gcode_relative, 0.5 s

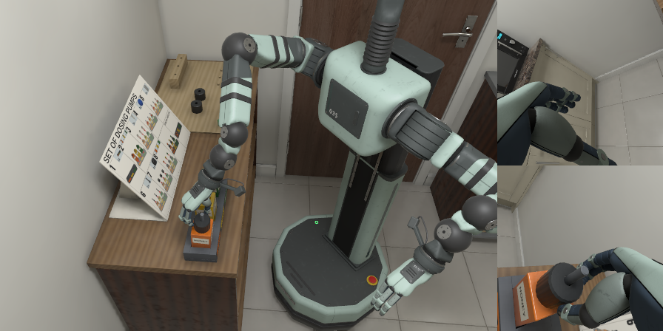R 594 -42 152, 1 0 -100, 100 -1 1, 34, tips 10 16 104, 19 62 105, 5 62 105, -8 34 51. L 341 419 192, 1 1 -100, -100 5 -1, 81, tips 13 10 103, 18 -89 104, 3 -89 105, -11 -90 102. Base. Camera 849 584 1067, -38 -57 -73, -83 56 0

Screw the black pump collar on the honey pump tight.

T1 G91 G1 X0.0 Y0.0 Z0.0 A0.0 B0.0 C0.0 S36.6
T1 M100 (thumb) -3.1 -4.4 0.2
T1 M100 (index) 0.1 3.2 0.5
T1 M100 (middle) 0.0 2.3 0.0
